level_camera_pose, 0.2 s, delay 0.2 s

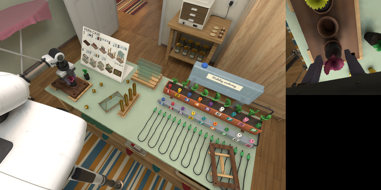R -487 812 668, 0 100 0, 50 0 87, 49. Base. Camera 916, 1 83 56, 100 -1 0
R378703417500600500550500587049 B500500500

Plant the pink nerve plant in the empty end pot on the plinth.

R378708417500600500550500587049
